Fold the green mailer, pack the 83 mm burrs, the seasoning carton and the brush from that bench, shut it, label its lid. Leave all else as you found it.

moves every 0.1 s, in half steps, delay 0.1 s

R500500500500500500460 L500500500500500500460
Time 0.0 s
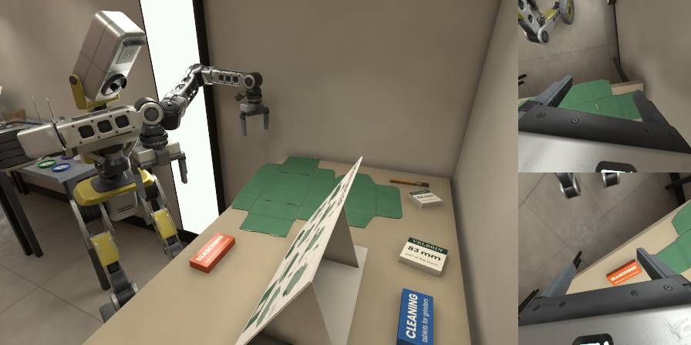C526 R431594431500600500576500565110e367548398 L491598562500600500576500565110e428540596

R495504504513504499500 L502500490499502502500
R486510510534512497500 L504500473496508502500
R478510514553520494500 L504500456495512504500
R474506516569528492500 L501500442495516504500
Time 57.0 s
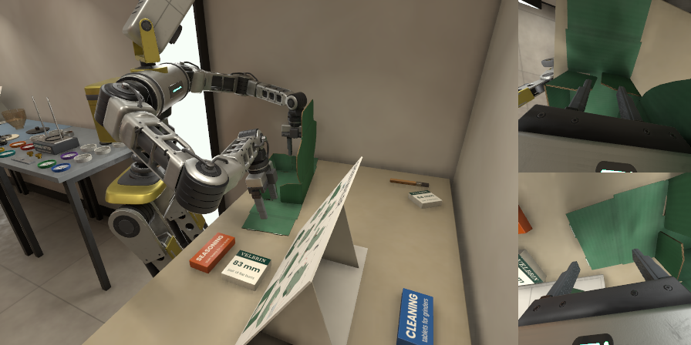C526 R504620441518598499531495595096e471562373 L533614530502600499592498462046e480550579

R521550488507490522500
R515542493504494515500
R507530500501496506500
R505516511
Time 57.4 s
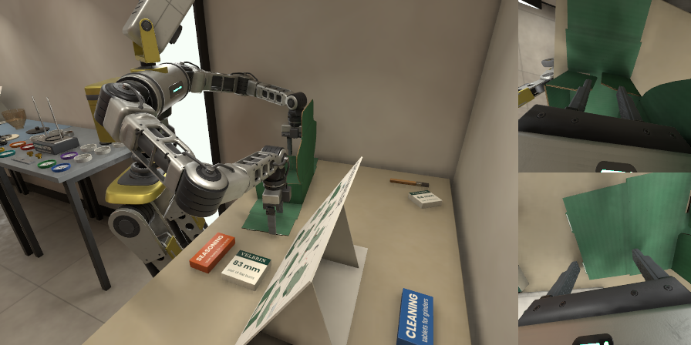C526 R508631438501600505525495597096e471564374 L533614530502600499592498462047e480550579

R506506516500500500500
R507502515
R504502512502500497500
R505496511502500484500
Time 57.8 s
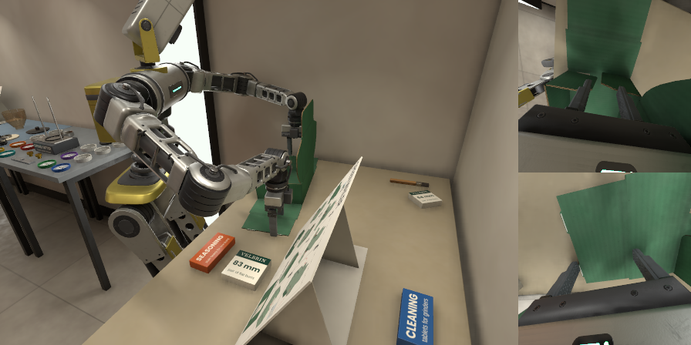C526 R509632439500600504524496597097e472565377 L533614530502600500592498462046e480550579

R505490511500500468500e490494483
R505486511499502463500
R506482509499506463500
R508482510498510464500
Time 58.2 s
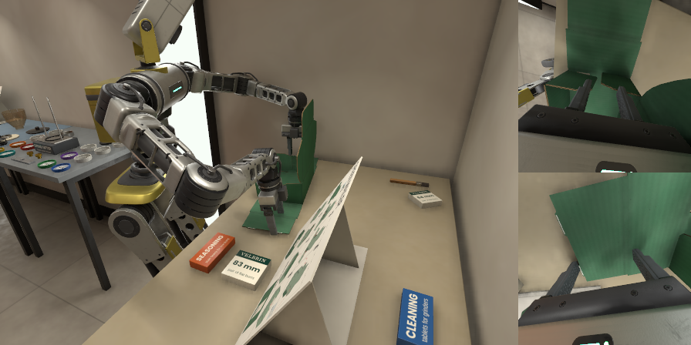C526 R509631440519598501525494597096e471565374 L533614530502600500593498462046e480550579

R509480509497514466500
R509472511502514477500
R508462513505510489500
R509448519507504493500
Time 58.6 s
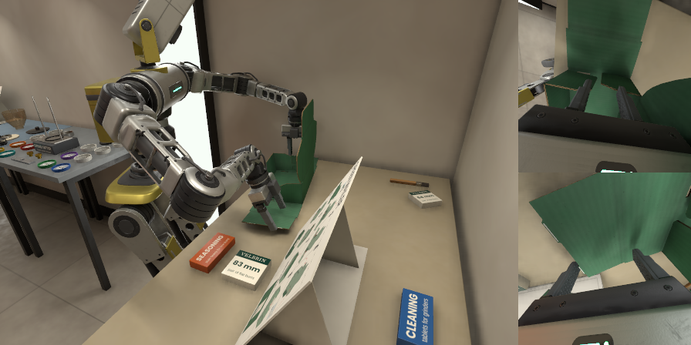C526 R510626440540592496532490594096e469567374 L533614530502600500593498462046e480550579

R510440524511500495500
R511438530512498496500e513478499
R513438534513496495500e514476500
R512444535520494492500
